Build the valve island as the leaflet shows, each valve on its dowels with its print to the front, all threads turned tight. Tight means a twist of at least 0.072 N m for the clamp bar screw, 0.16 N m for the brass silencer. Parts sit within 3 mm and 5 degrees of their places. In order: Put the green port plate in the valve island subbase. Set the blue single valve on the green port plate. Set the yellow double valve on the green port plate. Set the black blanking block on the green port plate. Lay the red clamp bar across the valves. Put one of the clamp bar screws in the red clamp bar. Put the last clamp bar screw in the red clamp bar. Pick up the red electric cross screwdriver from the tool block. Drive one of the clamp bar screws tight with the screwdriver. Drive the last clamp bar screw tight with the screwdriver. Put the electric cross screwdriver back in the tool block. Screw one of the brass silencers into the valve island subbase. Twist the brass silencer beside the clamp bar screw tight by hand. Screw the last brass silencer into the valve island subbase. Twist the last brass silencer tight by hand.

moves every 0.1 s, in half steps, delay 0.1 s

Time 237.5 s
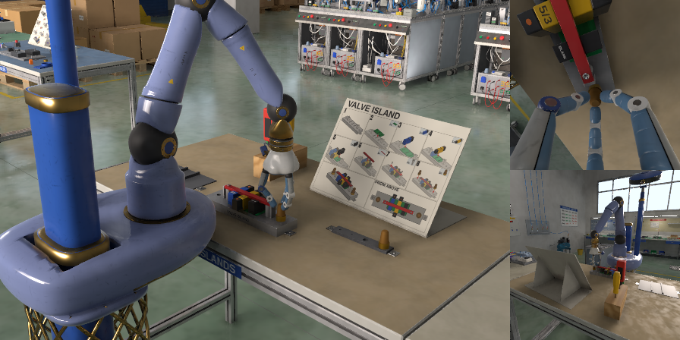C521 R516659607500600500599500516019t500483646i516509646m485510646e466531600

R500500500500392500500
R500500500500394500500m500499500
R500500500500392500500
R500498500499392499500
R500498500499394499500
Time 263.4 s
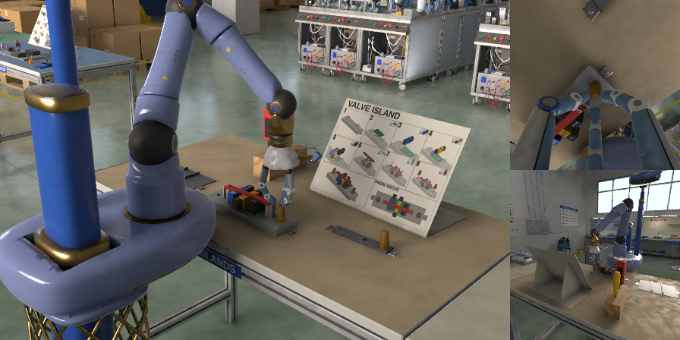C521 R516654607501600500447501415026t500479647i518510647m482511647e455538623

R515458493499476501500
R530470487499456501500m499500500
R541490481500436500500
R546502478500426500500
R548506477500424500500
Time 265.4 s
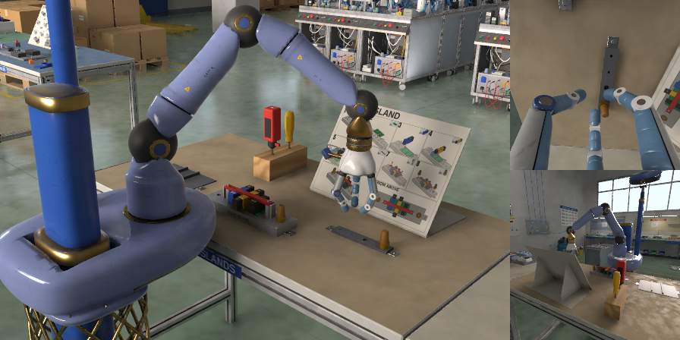C521 R562652586499600500592501540032t500476646i521512647m480512647e494546598

R546506478499424499500e531526477
R544506478500428500500e531528477
R541504481501436499500
R531502486501450499500
R521502490499464499500
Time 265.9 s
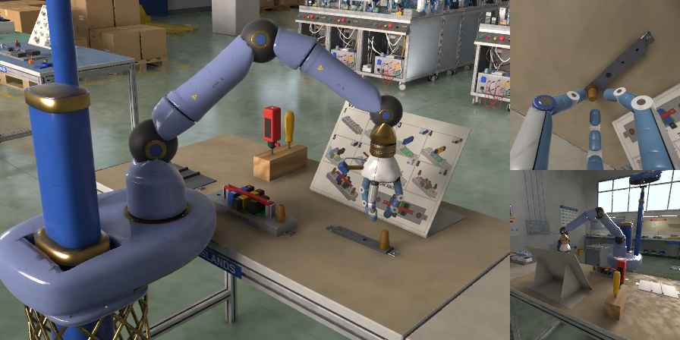C521 R574654581499600500545500589032t500476646i521512647m480512647e503553591

R511502494499480499500
hold
hold
hold
hold
R504514501t500502500i498499499m502499499
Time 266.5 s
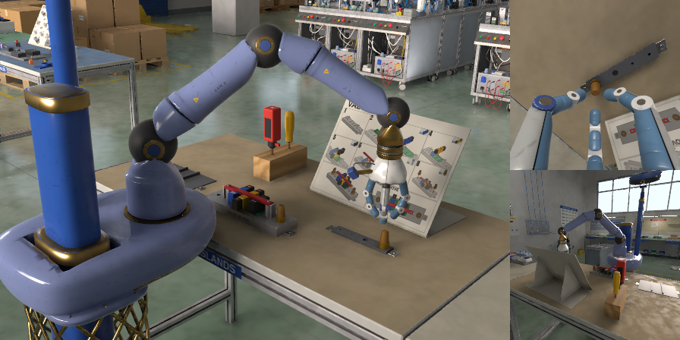C521 R577654579500600500529500596032t500476646i521512647m480512647e505555589

R509530503t500503499i494497498m506497498
R509540503t500501501i498499500m502499500
R506542503t500503499i496497498m504497498
R504536501t500507497i491495496m509495496
R500528500t500500501i501501500m498501500
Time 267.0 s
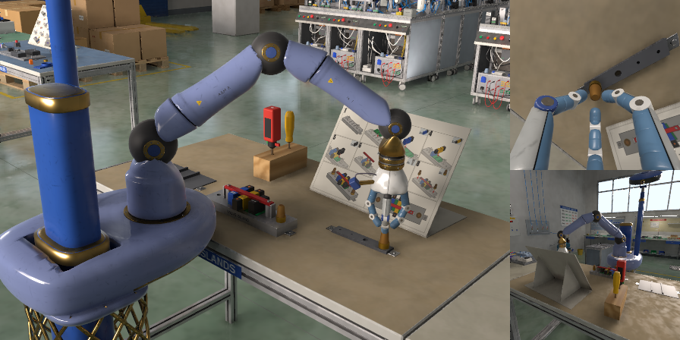C521 R579664580499600500529500596023t500479646i517509645m484510645e509560589

R500514500t500498501m496502502
Rt500496502i506504503m493503503
R500500500i503502501m497501501
Ri501500501
Rt500503500i498499500m502499500
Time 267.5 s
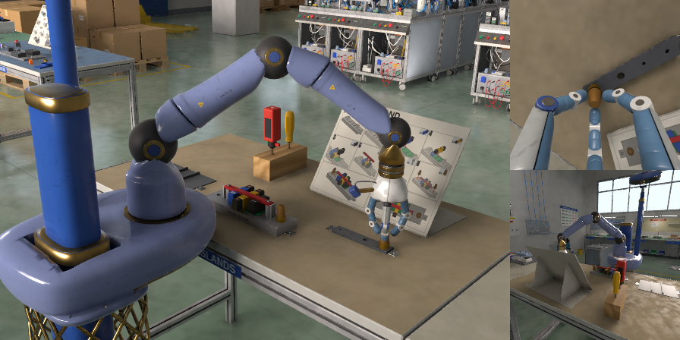C521 R579666580500600500529500596027t500478647i519511646m481510646e510561589

Rt500505500i496497500m504498500
Rt500505500i496497500
Rt500505500i496497500m504498500
Rt500505500i496498500m504498500
Rt500501500i498499500m504498500
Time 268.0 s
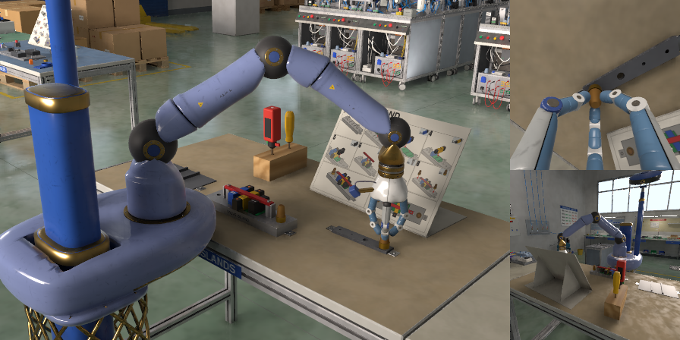C521 R579666580500600500529500596017t500484647i515508647m486508647e510561589

Rt500502499i498499499m501500499
Rt500507496i491495495m507496495
Rt500513494i485491491m514492492
Rt500514493i483490490m516491491
hold
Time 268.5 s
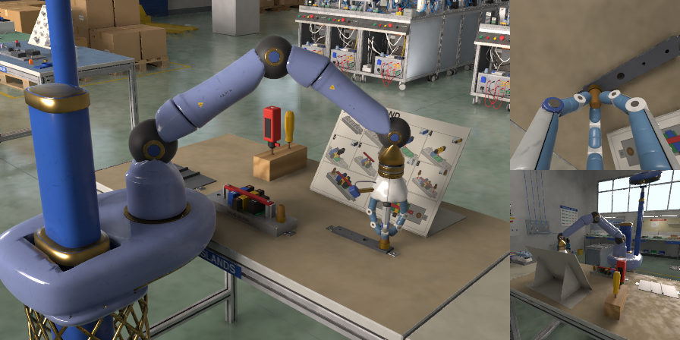C521 R579666580500600500529500596014t500486646i513508646m487507646e510561589

Rt500510495i487492492m512493493
Ri487492493
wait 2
R500486500
R499472501
R492464506501496499500
R480460514500490500500
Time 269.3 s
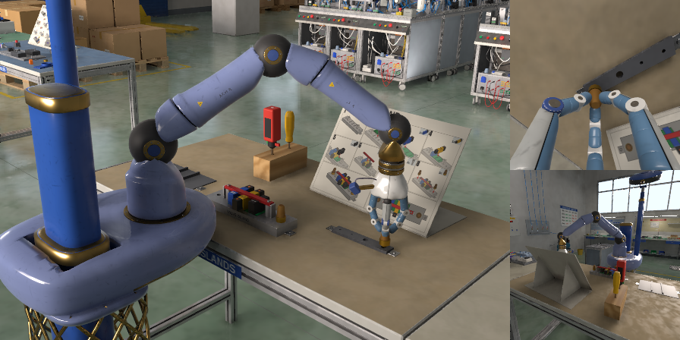C521 R579662580500600500529500596013t500486646i513508646m487507646e507558589

R454466536500474500500
R427474560500458500500t500511495i486491492m513492493
R412474573499448501500
R407474574500446503500t500513494i484490491m514491492
R405474577500446503500t500514493i482489489m516490490
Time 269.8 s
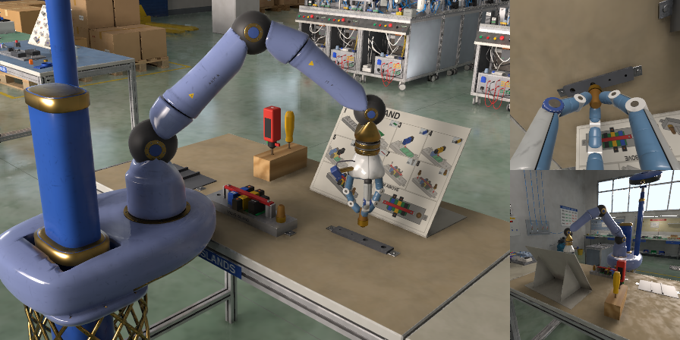C521 R562654594501600500494500600013t500486646i513508646m487507646e492543592

R406474576500446503500t500515492i482488488m517490489
R406474576500444503500
R405474577501444501500
R407476577501446501500
R407474577500446503500
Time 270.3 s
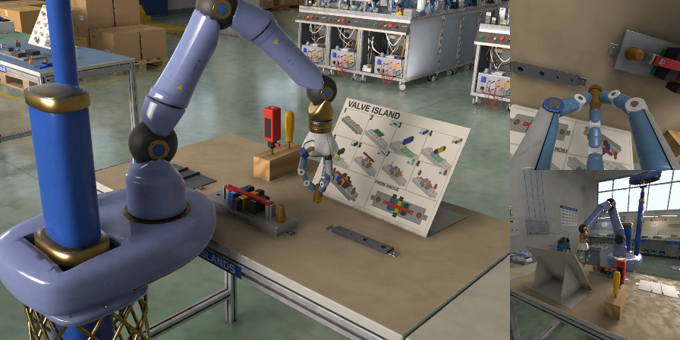C521 R535647615501600501445500584013t500486646i513507646m488507646e473532593

R406474579499446501500
R405474577499444501500
R406474576500444503500
R407474577500446503500
R406474579500446503500
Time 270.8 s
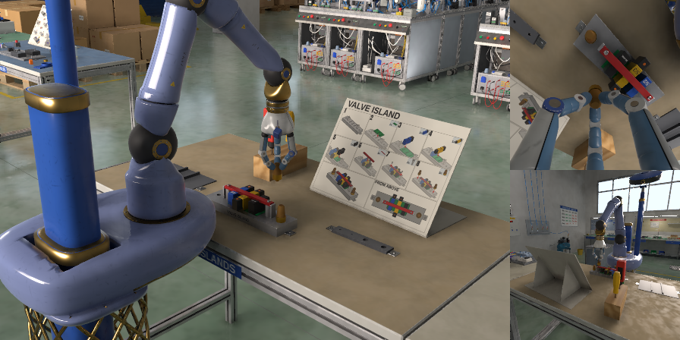C521 R509640635501600500411501545013t500486646i513507646m488507646e458527593

R407474577500446503500
R409476576501446501500
R409482570501446501500
R416508540500446503500
R429538509500448503500
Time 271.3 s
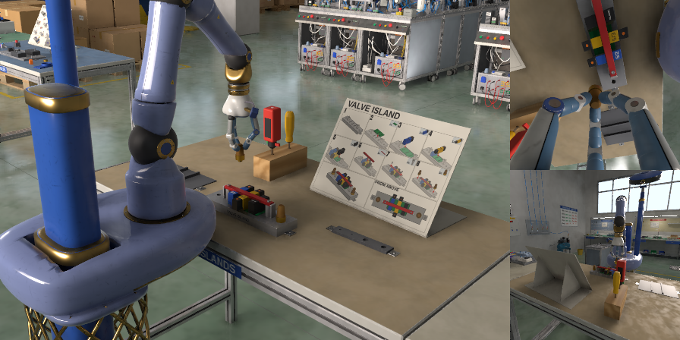C521 R484634655501600500400501495013t500486646i513507646m488507646e452526594

R450556488501456501500
R466562478501468501500
R481552485501484501500
R494538494
R500520500
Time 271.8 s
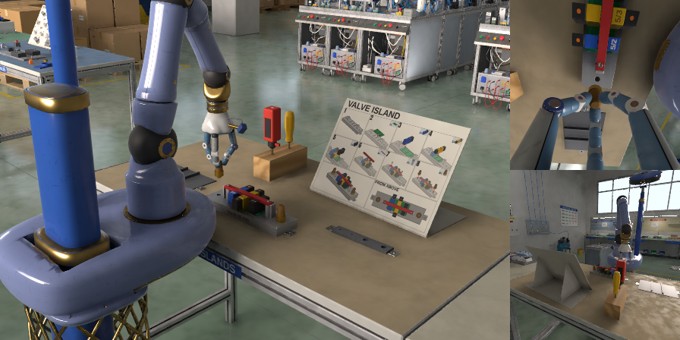C521 R473649652500600500406500465013t500486646i513507646m488507646e454528598

hold
Rt500511495i487491493m511493494
hold
hold
R500510497499500499500i487491492
